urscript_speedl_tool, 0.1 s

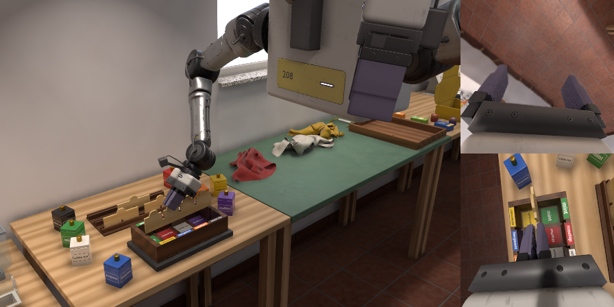R -183 639 1175, -52 72 -46, -66 0 75, 4. L 141 116 435, -17 98 -9, 26 13 96, 94. Camera 785, 0 37 93, 100 0 0

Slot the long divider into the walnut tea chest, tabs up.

speedl(in_tool([-0.023, 0.004, 0.025, 0.00, 0.00, 0.00]), a=5) # right
rq_move(255) # right
speedl(in_tool([0.000, 0.000, 0.000, 0.00, 0.00, 0.00]), a=5) # left
rq_move(0) # left
